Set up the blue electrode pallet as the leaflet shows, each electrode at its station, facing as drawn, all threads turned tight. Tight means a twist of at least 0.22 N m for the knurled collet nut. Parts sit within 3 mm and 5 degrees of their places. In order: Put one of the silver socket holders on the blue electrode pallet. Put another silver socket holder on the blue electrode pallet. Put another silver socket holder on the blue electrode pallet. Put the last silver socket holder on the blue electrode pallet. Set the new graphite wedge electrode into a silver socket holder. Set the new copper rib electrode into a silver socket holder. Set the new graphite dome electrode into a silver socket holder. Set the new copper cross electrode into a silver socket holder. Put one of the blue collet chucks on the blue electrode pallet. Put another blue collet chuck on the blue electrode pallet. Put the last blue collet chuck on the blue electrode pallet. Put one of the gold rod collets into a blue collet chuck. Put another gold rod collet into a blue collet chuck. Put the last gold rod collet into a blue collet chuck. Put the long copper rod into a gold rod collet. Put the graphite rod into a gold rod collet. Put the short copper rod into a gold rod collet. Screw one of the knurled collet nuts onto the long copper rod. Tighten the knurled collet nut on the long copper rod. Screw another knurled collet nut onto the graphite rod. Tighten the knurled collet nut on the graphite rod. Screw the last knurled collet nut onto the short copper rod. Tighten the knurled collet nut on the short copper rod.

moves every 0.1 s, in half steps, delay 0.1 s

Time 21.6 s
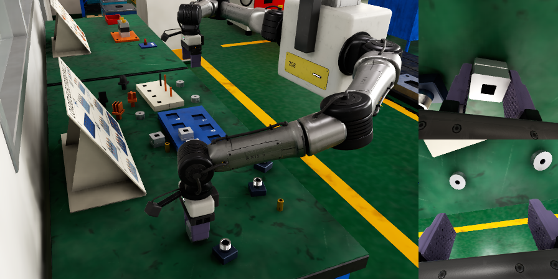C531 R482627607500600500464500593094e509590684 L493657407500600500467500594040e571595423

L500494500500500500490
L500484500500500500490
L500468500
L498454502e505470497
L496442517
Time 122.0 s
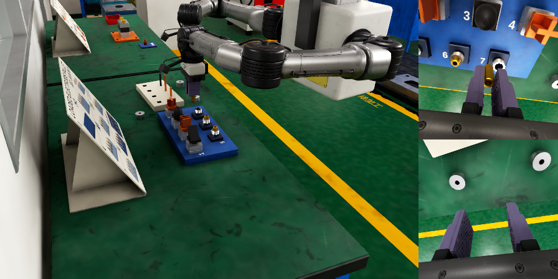C531 R482627607500600500464500593046e509588684 L488631539499600500465500594014e532581468

L515540532e491522523
L506530509
L502518500
hold
hold
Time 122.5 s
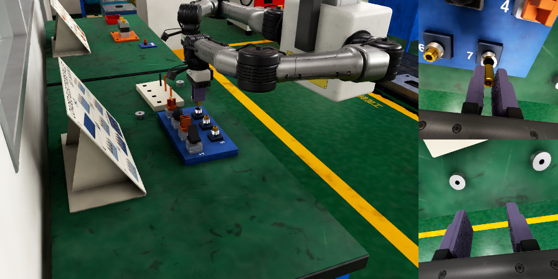C531 R482627607500600500464500593046e509589684 L491639545500600500465500594014e530586473

hold
L498502498509500502500
L498506498516500507500
L497510497518500506500
L500510498515500505500
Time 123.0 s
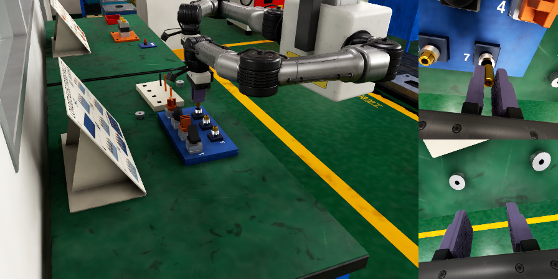C531 R482627607500600500464500593046e509589684 L490639545497600507465492593014e531588471

L500510500511500504500
L500508500
L502506498
L501504496
L501502496
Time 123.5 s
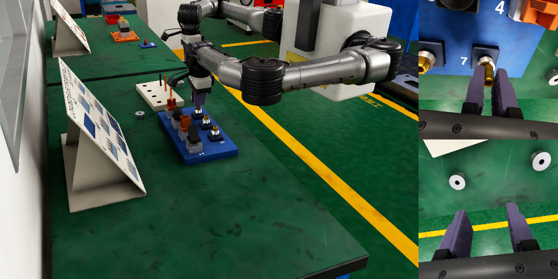C531 R482627607500600500464500593046e509589684 L490642544495599514465485593014e532591467

L501504494498500498500
L502504498493500497500
L498502502487500497500
L497500505482500494500
L497500507482500492500
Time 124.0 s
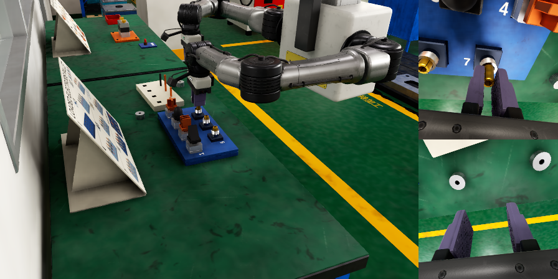C531 R482627607500600500464500593046e509589684 L490642544497600507465492593014e531590468

L499500504487500495500
hold
hold
hold
L500502500
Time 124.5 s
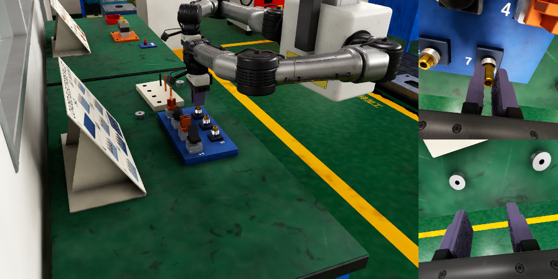C531 R482627607500600500464500593046e509589684 L490642545500600500465500594014e529588474

L500506500
L500510500
L500512500
L500512500
L500512500
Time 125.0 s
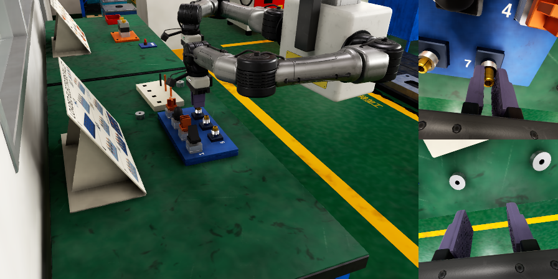C531 R482627607500600500464500593046e509589684 L490645545500600500465500594014e529589474

L500512500
L500508502
hold
L500500500
hold
L500500500502500500513
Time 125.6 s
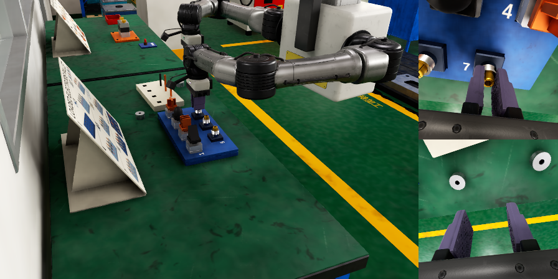C531 R482627607500600500464500593046e509589684 L490647545500600500465500594014e529591474

hold
hold
hold
hold
hold
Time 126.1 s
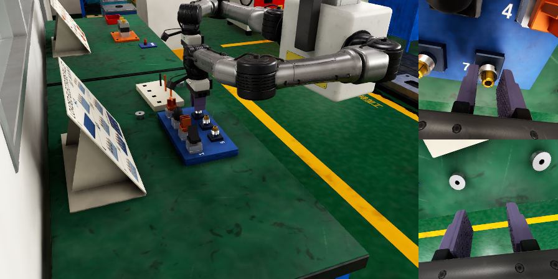C531 R482627607500600500464500593046e509589684 L490647545500600500465500594027e529591474

R500500500500500500482
R494496499 L500492498
R483492498 L502478498e502482498
R462496496 L517470476e510476471
R437504493 L540472446e524472440
R420516489 L558476420e539476414
R411522486 L572478407e552484399
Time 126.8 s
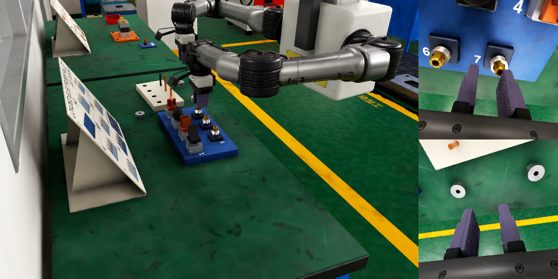C531 R474626606500600500464500593028e506588681 L494641540500600501465499594027e532587467

R420524489 L575482404e560488399
R435524494 L575484404
R460526496 L577488403
R483520498 L579484401
R496514501 L579486401
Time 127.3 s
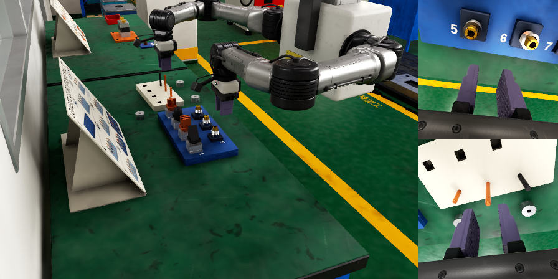C531 R456632604500600500464500593028e497589674 L513636515499600501465499594027e549583441

L577486402e603488418
R500502500 L575486402e613484425
L577484402e622492431
L577486402e630500439
L577486402e640502447
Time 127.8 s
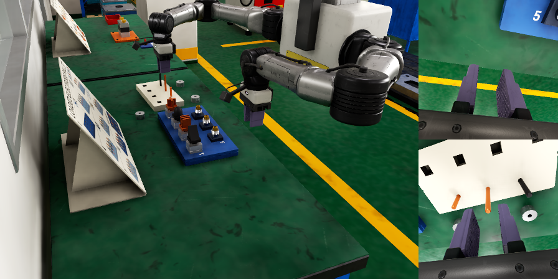C531 R455634604500600500464500593028e497589674 L534632489500600501465499594027e578581420

L577486402e648502458
L577484402
L577486402
L577486402
L577486402
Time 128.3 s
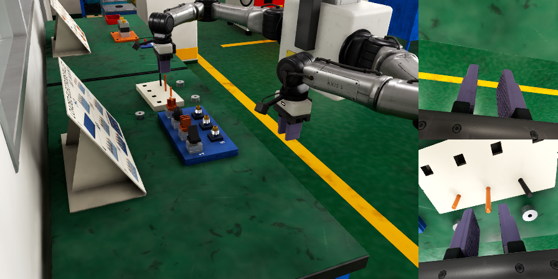C531 R455634604500600500464500593028e497589674 L554628463500600501465499594027e617582410

L573488404
L565492414
L554496429
L538502449
L524508468
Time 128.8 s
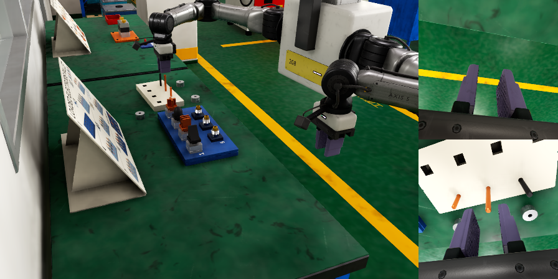C531 R455634604500600500464500593028e497589674 L572626440500600501465499594027e650587415

L511506483
hold
hold
R500510500 L500500500
R500522500
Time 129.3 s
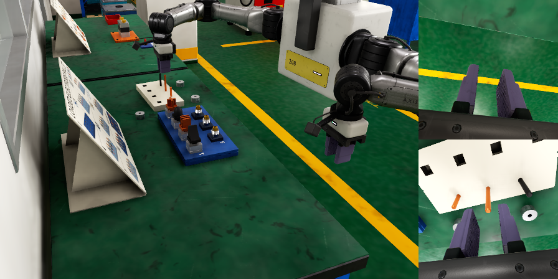C531 R455634604500600500464500593028e497589674 L575627436500600501465499594027e655588417

R502542500
R502556500
R502556500
R500548500
R500536500
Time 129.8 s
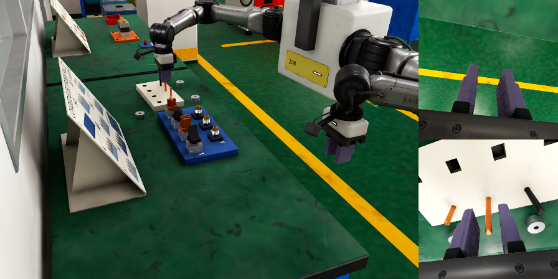C531 R456645604500600500464500593028e497592674 L576627436500600501465500594027e655588417

R500522500500500500472
R500510500
hold
hold
hold
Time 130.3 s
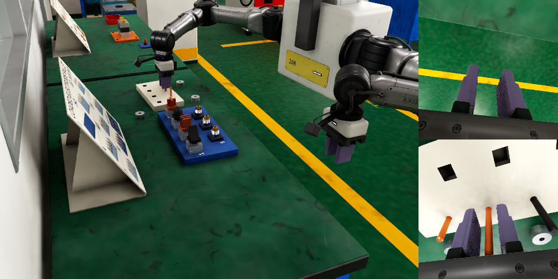C531 R456651604500600500464500593020e496593673 L575627436500600501465500594027e655588417

hold
hold
hold
R500498500
R500488500
R500474500
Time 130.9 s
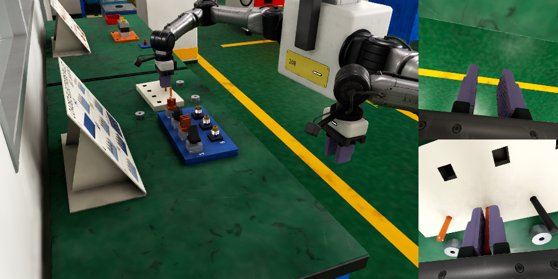C531 R456651604500600500464500593007e497593673 L575627436500600501465500594027e655588417

R502456498
R506442490
R521432465
R539428436e471480471 Le498500500
R551434415
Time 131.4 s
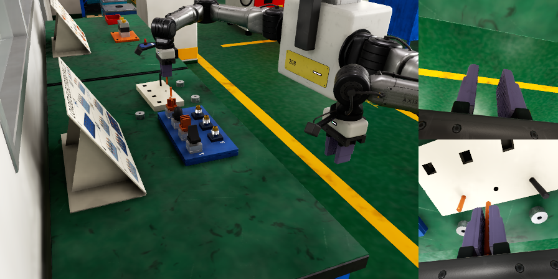C531 R459636599500600500464500593007e496591673 L575627436500600501465500594027e655588417

R557444404
R559460395
R558472391
R556482388e442482402
R555486386
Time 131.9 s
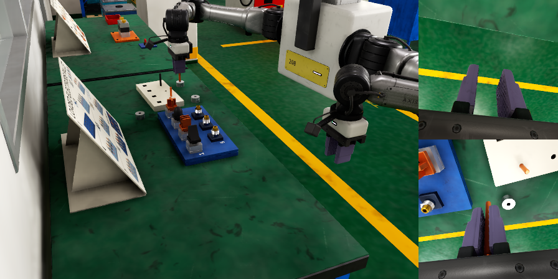C531 R474625572500600501464499593007e482587656 L575627436500600500465500594027e655588417

R555492386
R555496386
R553498386
R553498386e477490374
R553500384e487486372
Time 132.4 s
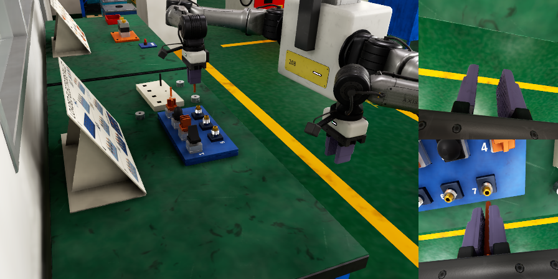C531 R489623542500600501464499593007e470583624 L575627436500600500465500594027e655588417

R553502384
R551506387
R549512395
R538530418
R523544446
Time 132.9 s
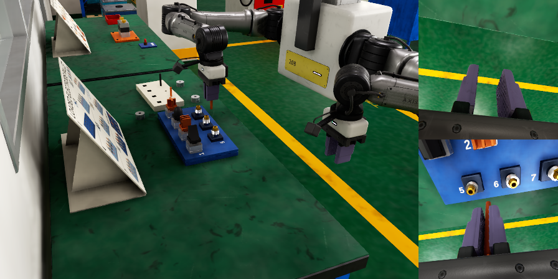C531 R502625513500600501464499593007e470582590 L575627436500600500465500594027e655588417

R511542475
R503532495
R498516500
hold
hold
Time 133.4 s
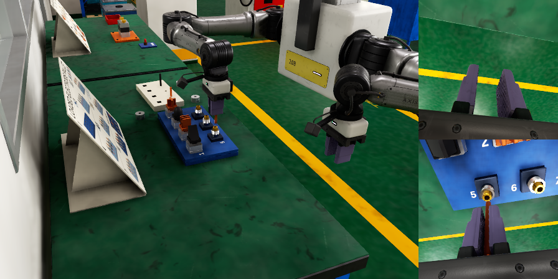C531 R505633508500600500464500593007e472587582 L575627436500600501465500594027e655588417

hold
hold
R498504500
R498510498
R498512498
R500512498
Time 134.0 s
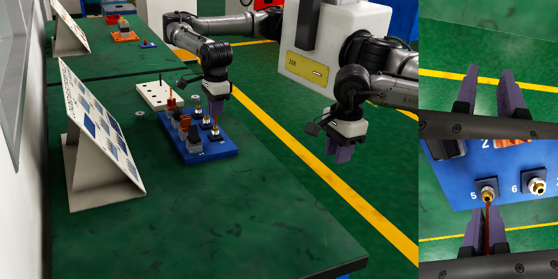C531 R504634507500600500464500593007e472588582 L575627436500600501465500594027e655588417

R500512500
R500512500
R500512500
R500512500
R500510500
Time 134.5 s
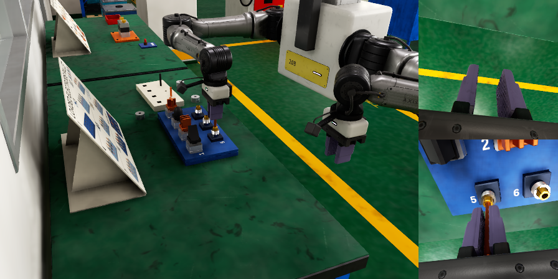C531 R504637507500600500464500593007e472590582 L575627436500600501465500594027e655588417

R500510500
R500512500
R500512500
R500510500e500498500
R500512500
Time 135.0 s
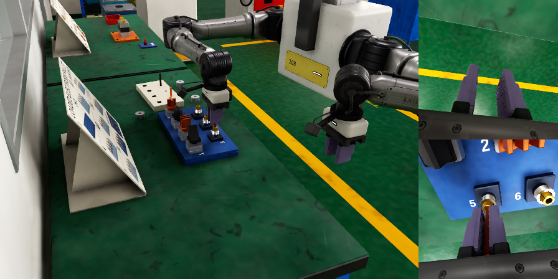C531 R504640507500600500464500593007e472592582 L575627436500600501465500594027e655588417

R500512500
R500512502
R500510500
R500506500
R500502500
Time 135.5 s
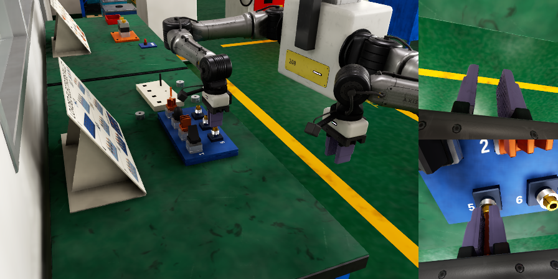C531 R504643507500600500464500593007e472592582 L575627436500600501465500594027e655588417

hold
hold
R500502500500500500513
hold
hold
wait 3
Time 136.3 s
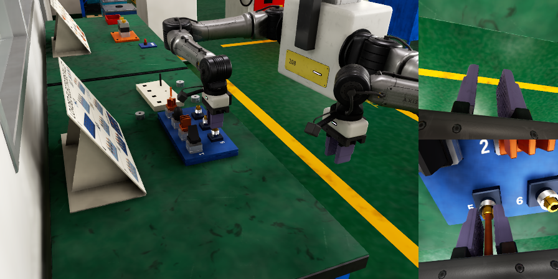C531 R504644507500600500464500593020e472593582 L575627436500600501465500594027e655588417

R500494500
R500484500
R500472500
R500464500
R500458500500500500508
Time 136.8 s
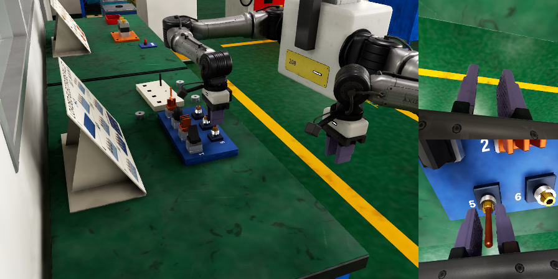C531 R504640507500600500464500593020e472591582 L575627436500600501465500594027e655588417

R500448500
R492444518
R473450553
R455466585
R447484606e487488618
